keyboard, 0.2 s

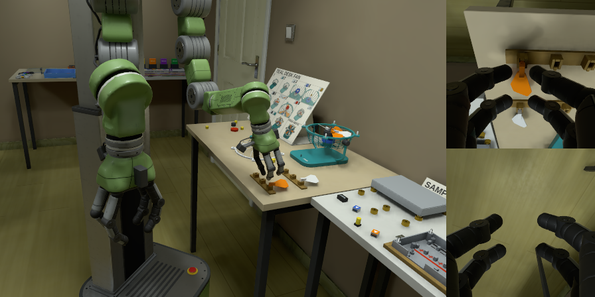R -152 362 524, 0 100 0, 69 0 72, 35, tips 19 -26 146, 18 25 147, -18 25 147, -18 -25 146. L 173 445 976, 28 95 12, -37 0 93, 17, tips 18 16 147, 18 -17 147, -18 -16 146, -18 16 146. Base. Camera 516, 2 36 93, 100 -5 0

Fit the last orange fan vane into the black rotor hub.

L> d8 f7 w5 x6 thumb 0 -5 -1 index 0 5 -1 middle 0 5 -2 ring 0 -5 -2
